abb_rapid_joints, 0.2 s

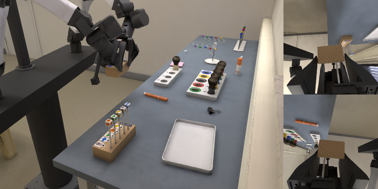R joints 23 19 106 22 47 -47, 426 -47 915, 10 78 -61, -99 13 1, 60. L joints 25 30 88 40 44 -61, 434 15 918, -7 -77 -64, 99 -11 1, 75. Camera 754 -863 1246, -22 86 -46, 97 25 0
T_ROB_R: MoveAbsJ [22.5,19.4,105.7,22.5,46.8,-46.8], vmax, fine, tool0;
T_ROB_R: g_MoveTo 59.6;
T_ROB_L: MoveAbsJ [25.4,29.8,87.8,40.0,43.7,-61.4], vmax, fine, tool0;
T_ROB_L: g_MoveTo 74.7;

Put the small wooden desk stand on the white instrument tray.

T_ROB_R: g_MoveTo 49.5;
T_ROB_L: MoveAbsJ [25.4,29.8,87.9,40.1,43.6,-61.8], vmax, fine, tool0;
